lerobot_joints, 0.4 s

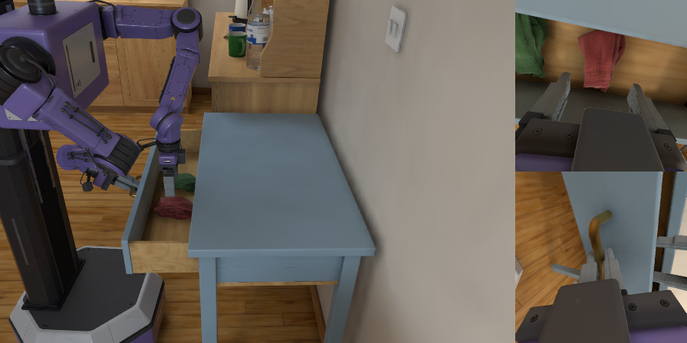R joints 43 -12 40 96 -126 -147 103, 203 58 653, 85 7 -52, 52 5 85, 12. L joints 93 8 53 107 -82 -64 123, 339 -8 713, 0 0 -100, 8 -100 0, 84. Torso joints 705. Base. Camera 599 -1100 1440, 0 85 -52, 100 2 4
{"right_j1.pos": 43.1, "right_j2.pos": -11.5, "right_j3.pos": 40.4, "right_j4.pos": 95.8, "right_j5.pos": -125.7, "right_j6.pos": -146.8, "right_j7.pos": 102.8, "right_grip.pos": 12, "left_j1.pos": 93.3, "left_j2.pos": 7.9, "left_j3.pos": 53.3, "left_j4.pos": 107.3, "left_j5.pos": -81.5, "left_j6.pos": -63.8, "left_j7.pos": 123.1, "left_grip.pos": 90, "t1.pos": 705.5, "forward.pos": 0.0, "left.pos": 0.0, "turn_left.pos": 0.0}

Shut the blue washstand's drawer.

{"right_j1.pos": 42.8, "right_j2.pos": -11.5, "right_j3.pos": 40.4, "right_j4.pos": 95.8, "right_j5.pos": -125.7, "right_j6.pos": -146.8, "right_j7.pos": 103.3, "right_grip.pos": 0, "left_j1.pos": 106.7, "left_j2.pos": 18.1, "left_j3.pos": 58.9, "left_j4.pos": 120.7, "left_j5.pos": -69.1, "left_j6.pos": -70.8, "left_j7.pos": 122.0, "left_grip.pos": 90, "t1.pos": 705.4, "forward.pos": 0.0, "left.pos": 0.0, "turn_left.pos": 0.0}
